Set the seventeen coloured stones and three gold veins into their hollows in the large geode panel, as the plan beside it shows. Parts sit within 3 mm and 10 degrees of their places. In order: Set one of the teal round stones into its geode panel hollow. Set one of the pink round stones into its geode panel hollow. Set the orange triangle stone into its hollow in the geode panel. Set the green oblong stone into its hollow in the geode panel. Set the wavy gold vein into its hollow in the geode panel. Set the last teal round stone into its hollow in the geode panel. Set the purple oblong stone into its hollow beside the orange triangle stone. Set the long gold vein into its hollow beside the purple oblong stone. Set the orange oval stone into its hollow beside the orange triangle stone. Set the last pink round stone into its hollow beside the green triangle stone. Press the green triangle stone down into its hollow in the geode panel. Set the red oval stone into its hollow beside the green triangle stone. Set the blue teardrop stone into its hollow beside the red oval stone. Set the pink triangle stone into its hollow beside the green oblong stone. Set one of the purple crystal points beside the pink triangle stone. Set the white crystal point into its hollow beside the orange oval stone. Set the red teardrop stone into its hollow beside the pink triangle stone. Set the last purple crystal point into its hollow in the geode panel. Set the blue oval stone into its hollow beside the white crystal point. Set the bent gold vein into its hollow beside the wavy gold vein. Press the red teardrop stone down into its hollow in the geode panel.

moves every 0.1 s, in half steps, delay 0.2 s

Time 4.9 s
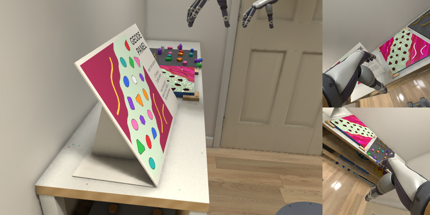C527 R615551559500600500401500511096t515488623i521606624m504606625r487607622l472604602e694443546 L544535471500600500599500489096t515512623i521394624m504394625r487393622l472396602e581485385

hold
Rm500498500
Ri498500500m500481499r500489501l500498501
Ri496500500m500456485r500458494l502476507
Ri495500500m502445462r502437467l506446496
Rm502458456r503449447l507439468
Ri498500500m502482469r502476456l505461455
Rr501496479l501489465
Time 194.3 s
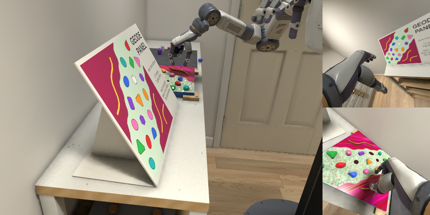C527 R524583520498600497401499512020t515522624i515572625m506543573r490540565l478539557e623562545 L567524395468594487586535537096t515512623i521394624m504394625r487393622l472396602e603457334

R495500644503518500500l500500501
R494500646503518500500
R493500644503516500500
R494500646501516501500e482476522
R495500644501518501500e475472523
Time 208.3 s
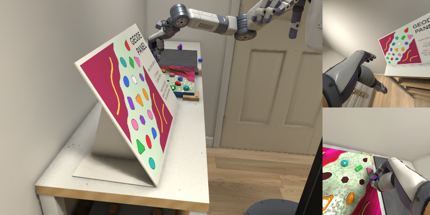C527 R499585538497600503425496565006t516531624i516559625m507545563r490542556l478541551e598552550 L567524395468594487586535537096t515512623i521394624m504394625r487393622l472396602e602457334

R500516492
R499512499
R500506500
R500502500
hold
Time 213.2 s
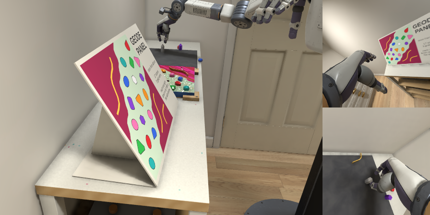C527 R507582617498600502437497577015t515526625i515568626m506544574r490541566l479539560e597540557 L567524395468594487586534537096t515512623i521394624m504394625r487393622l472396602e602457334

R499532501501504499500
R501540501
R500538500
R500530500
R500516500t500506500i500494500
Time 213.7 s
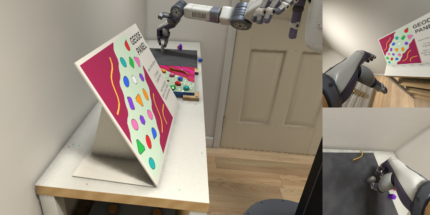C527 R507589617498600503439497579015t515526625i515568626m506544574r490541566l479539560e596541556 L567524395468594487586534537096t515512623i521394624m504394625r487393622l472396602e603457334

R500506500
Rt500506500i500494500
Rt500505500i501494500
Rt500501500i501494500
Rt500504499i500496499
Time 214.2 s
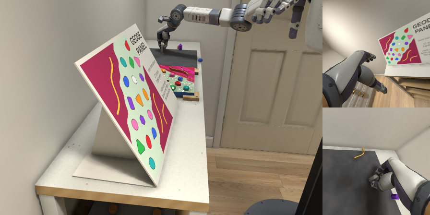C527 R507592617498600503439497579007t515531625i515562626m506544574r490541566l479539560e595542555 L567524395468594487586535537096t515512623i521394624m504394625r487393622l472396602e602457334

Rt501509497i501492497m500500498r500500498l500501498
Rt501514496i501489496m500500497r500500497l500500497
R500498500t501513496i502489496m500500497
R500492500t501513496i502488496m500500497r500500497l501500497
R500480500m500500497r500500497
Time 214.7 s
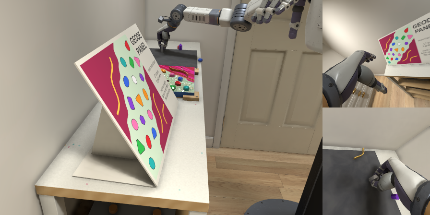C527 R507592617498600503439497579005t515532625i515561626m506544573r490541564l479539558e595542555 L567524395468594487586534537096t515512623i521394624m504394625r487393622l472396602e602457334

R500456500m500500497l501501498
R500438494500498500500m500500497r500500497l500500498
R498436476500494500500
R493448452500490500500m500500497r500501497l500500498
R486470415500482500500
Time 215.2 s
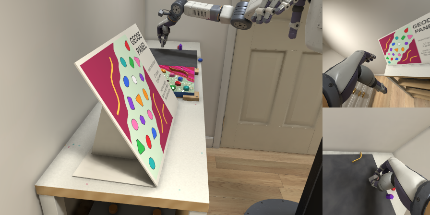C527 R507583616498600503438496578005t515533624i516560626m506544568r490540560l479540554e596541557 L567524396468594487586534537096t515512623i521394624m504394625r487393622l472396602e602457334

R483488384500474500500e531522496
R479500365499468499500m500500497r499501498l500501499e531524494
R479500356497466500500e524522492
R479500353497468500500e515518493
R479502353497468500500m500501499r500501499l500501499e506510494
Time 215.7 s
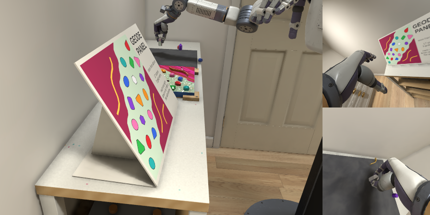C527 R504577591498600503424496565005t515533624i516561626m506544564r490542557l479540552e603544556 L567524395468594487586534537096t515512623i521394624m504394625r487393622l472396602e603457334

R478502352499466499500e496506496
R478502355499466499500e487502496
R478500352499466499500e479498499
R478500355497466500500e470492499
R478500358499466501500
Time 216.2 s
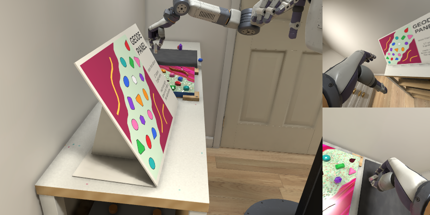C527 R499577555497600502409497541005t515533624i516561626m507545562r490543556l478541551e604547555 L567524395468594487586535537096t515512623i521394624m504394625r487393622l472396602e602457334

R478502366499470501500
R484510391499476499500
R488520423497482500500
R493534458497490500500
R497542483
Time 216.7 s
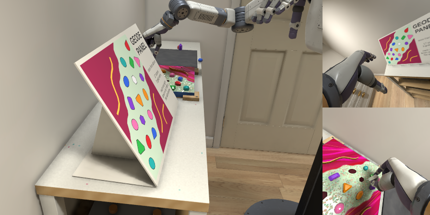C527 R494578523497600501402497518005t515533624i516561626m507545562r490543556l478541551e595545554 L567524395468594487586534537096t515512623i521394624m504394625r487393622l472396602e603457334

R500536497
R500524500
hold
hold
hold
